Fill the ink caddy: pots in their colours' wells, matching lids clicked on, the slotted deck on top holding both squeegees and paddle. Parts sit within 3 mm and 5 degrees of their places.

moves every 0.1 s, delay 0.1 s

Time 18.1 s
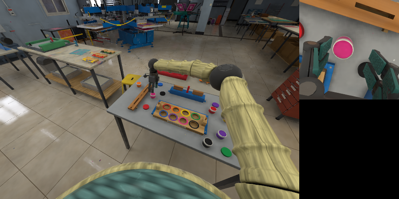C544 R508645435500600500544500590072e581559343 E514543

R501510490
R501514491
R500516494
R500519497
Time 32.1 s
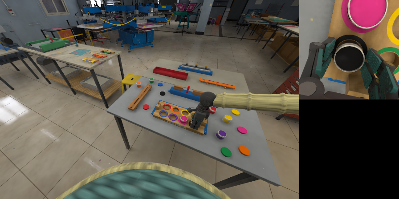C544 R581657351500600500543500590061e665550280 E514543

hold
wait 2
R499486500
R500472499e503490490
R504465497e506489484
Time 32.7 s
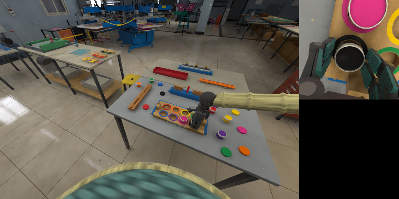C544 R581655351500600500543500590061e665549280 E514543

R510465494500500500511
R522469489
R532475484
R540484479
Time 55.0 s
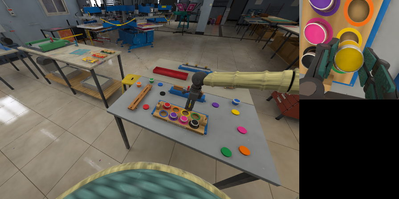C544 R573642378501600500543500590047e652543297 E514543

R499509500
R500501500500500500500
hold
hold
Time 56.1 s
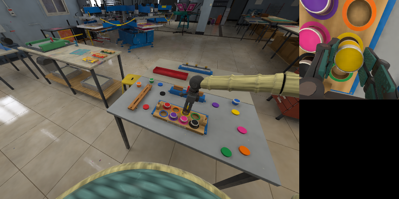C544 R572648378500600500543500590047e651545299 E514543

R499516499
R499514499
R500513499
R500512500500500500513
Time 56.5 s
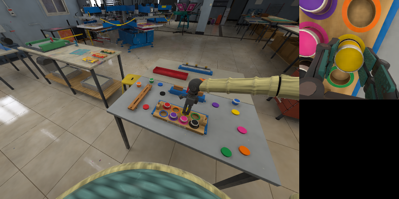C544 R572654378500600500543500590047e650547300 E514543

R500507500
hold
hold
hold
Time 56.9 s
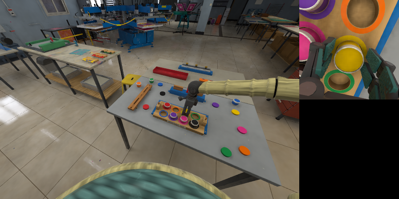C544 R572657378500600500543500590060e650549301 E514543

hold
R499488500
R501476500
R509475502
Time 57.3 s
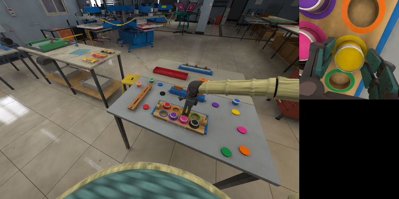C544 R572655378500600499543500590060e650548300 E514543

R519484505500500500511
R533491509
R545494512e517506481
R551495513
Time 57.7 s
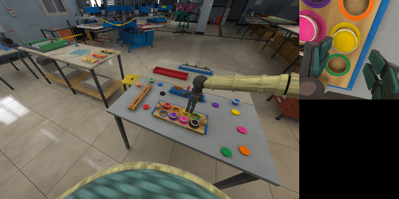C544 R580648380500600500543500590072e654545295 E514543

R551497512
R551497513
R550497513
R551497513
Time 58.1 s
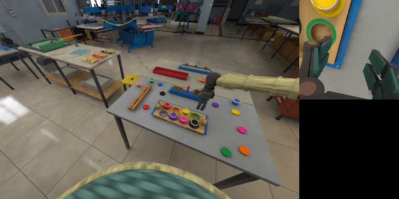C544 R602646386500600499543501590071e660548288 E514543

R551498513
R551499513
R550499513
R550499512
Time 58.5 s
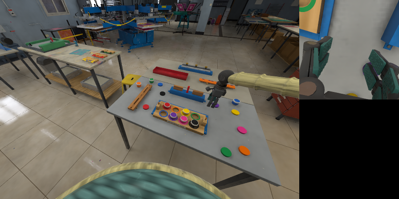C544 R625645391499600499543501590071e664551283 E514543

R551499512
R551499513
R551499513501500499500
R550499513
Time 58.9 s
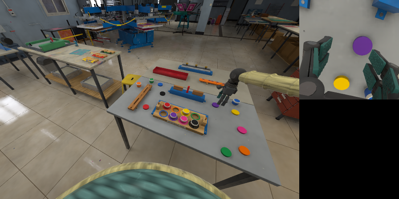C544 R647645397499600499543501590071e665554283 E514543

R550500513
R550500513
R549501513
R548502513
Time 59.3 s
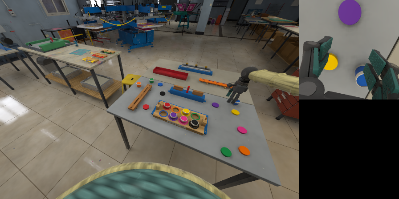C544 R669645402499600500543501590071e664558286 E514543

R546503512
R535504509
R524505507
R511503504
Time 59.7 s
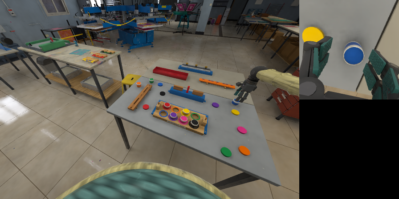C544 R688647407499600499543501590071e660564293 E514543

hold
hold
hold
hold
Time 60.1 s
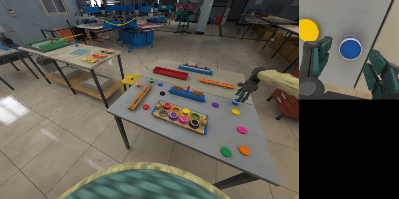C544 R691648408500600500543500590071e659565294 E514543

hold
R498499501
hold
hold
hold
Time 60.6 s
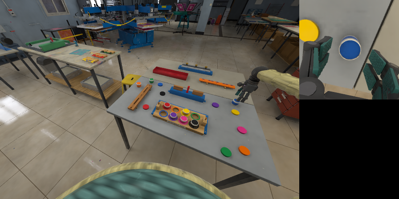C544 R691648408500600500543500590071e658565295 E514543

R500506501
R500513502
R500519501
R499520500
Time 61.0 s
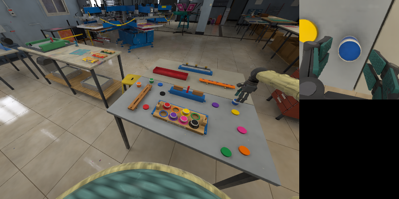C544 R691651409500600500543500590071e658567296 E514543

R499518499
R499512500
R499506501
R499502500
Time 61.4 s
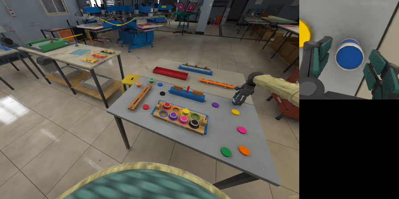C544 R691658408500600500543500590071e657571297 E514543

hold
R499499499500500500472
hold
hold
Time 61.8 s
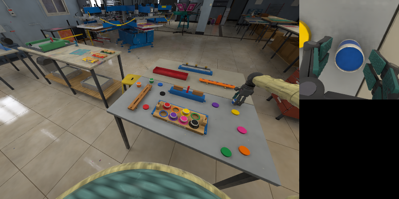C544 R691659408500600500543500590070e657571297 E514543

hold
hold
hold
R495492499500500500490
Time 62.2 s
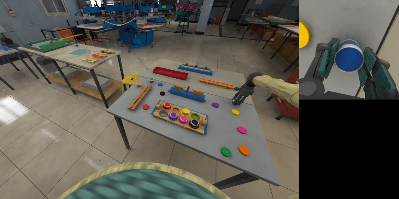C544 R691659408500600500543500590047e657571297 E514543

R487485498500500500490
R472482495500500499490
R458484492
R450486490
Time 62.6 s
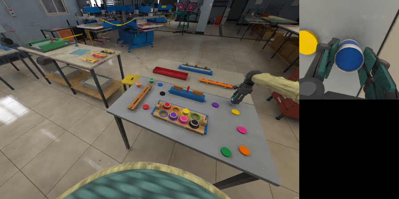C544 R683654407501600500543500590047e659566293 E514543

R447488489
R447489489
R447489490
R446490489e503491492
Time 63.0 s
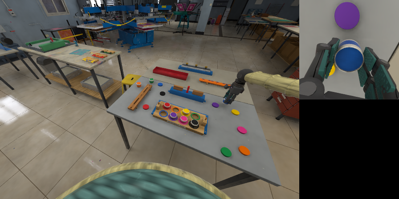C544 R661649403501600500543499590047e663558287 E514543

R445490489e501492496
R446491489e499490498
R445490490
R445491490
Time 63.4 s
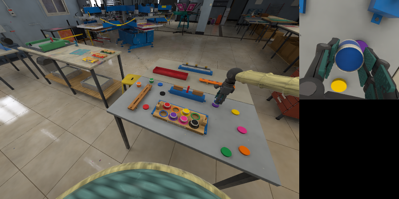C544 R638645398501600500543499590047e663553285 E514543

R446491490
R447492490
R446493490
R445493490
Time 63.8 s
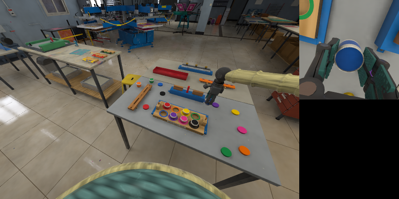C544 R615642394501600500543499590047e661548287 E514543

R445493489500500501500
R445494489
R446495489
R446495490499500501500
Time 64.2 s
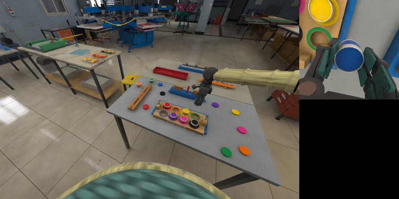C544 R592639389501600501543499590047e656544293 E514543

R446496490
R446496490e481496520
R446497489
R446499489
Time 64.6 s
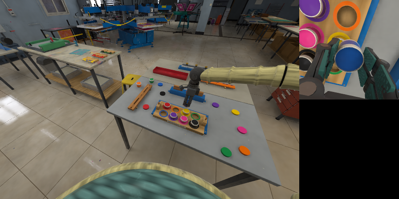C544 R569638385501600500543500590047e648540301 E514543

R446500490
R446503489
R447505489
R450510490
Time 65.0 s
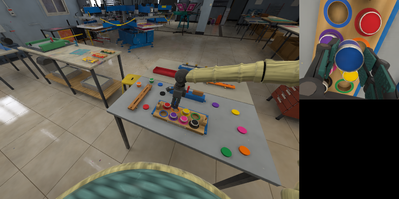C544 R546639380501600500543500590047e637538310 E514543

R454515491
R467519494
R482519496
R494512498
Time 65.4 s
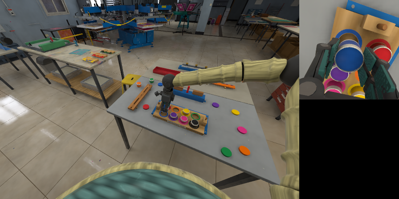C544 R529646377501600500543500590047e625539320 E514543

hold
R500499500
hold
R500500500
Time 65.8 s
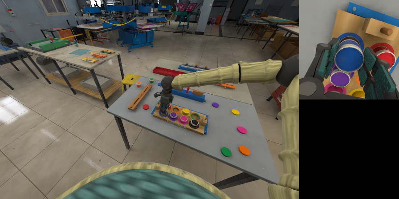C544 R528648377500600500543500590047e624540322 E514543

R500506500
R500512500
R500515500
R500515500
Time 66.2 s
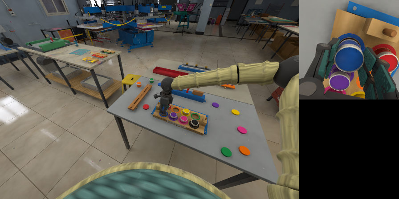C544 R528651377500600500543500590047e623542322 E514543

R500513500
R500512500500500500514e500510503
R499507500
hold
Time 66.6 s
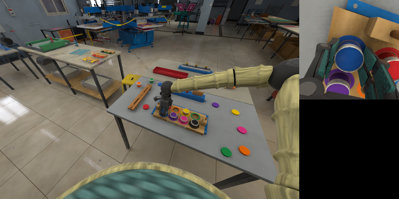C544 R528657377500600499543500590053e623546324 E514543

hold
hold
hold
hold
hold
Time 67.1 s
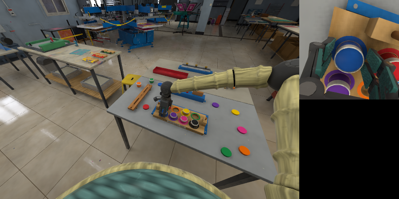C544 R528657377500600500543500590061e623546324 E514543

hold
R501500499
hold
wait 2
R499487500
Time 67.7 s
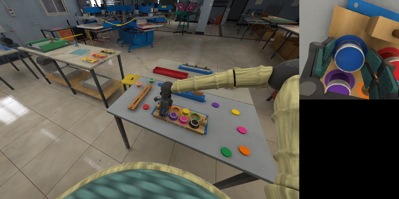C544 R528657376500600500543500590061e623546324 E514543

R499474500
R500463500
R500460500
R500465500
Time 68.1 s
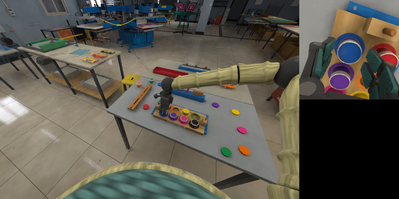C544 R528648376500600500543500590061e624541321 E514543

R500475500
R500488500
hold
hold
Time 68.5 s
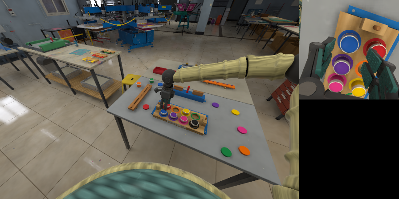C544 R528636377500600500543500590061e625535319 E514543

hold
B500500501
B502500508
B506500521
R498501501 B510500536
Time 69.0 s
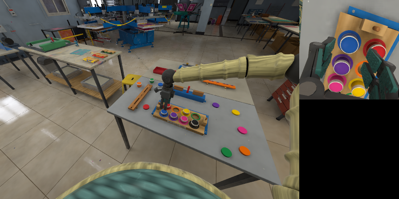C544 R528636377500600500543500590061e625535319 E514543

B514501550
R497500501 B517501562
B519501569
B520501573
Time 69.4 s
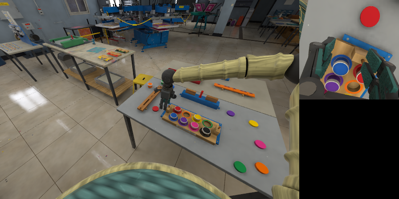C544 R528636377500600500543500590061e624535319 E514543

B521502575
B520501572
B518501564
B516501556
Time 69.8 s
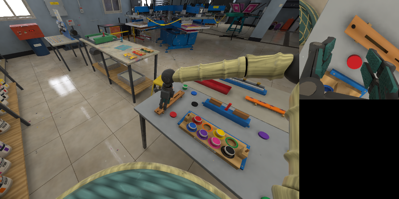C544 R528637376500600499543501590061e624535318 E514543

B513501544
B509500529
R501500499 B504500514
R503499498
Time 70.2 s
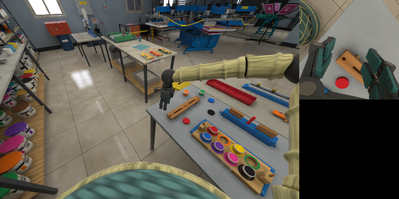C544 R528637376500600499543501590061e624535318 E514543

hold
hold
hold
hold
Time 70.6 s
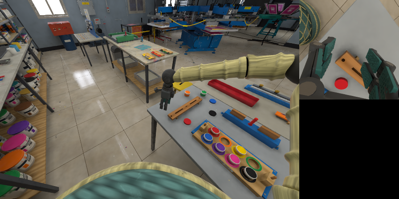C544 R528636377500600500543500590061e625535319 E514543

hold
E499500
E486500
E461500
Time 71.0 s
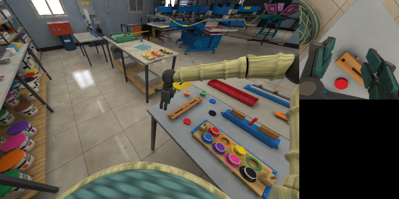C544 R528636377500600500543500590061e625535319 E514543

E437500
E429500
E444500
hold
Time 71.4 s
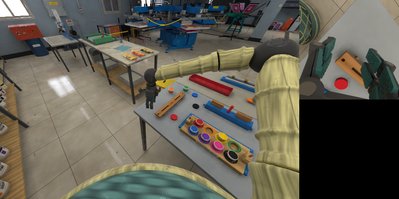C544 R497636379500600500523500597061e603535343 E502543

hold
hold
R499500500
hold
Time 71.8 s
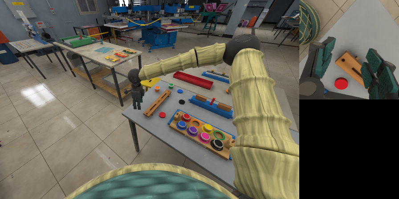C544 R479636378500600500512500599061e589535353 E496543

hold
R506498511500502500511
R513497524500504500500
R519499536500507500500
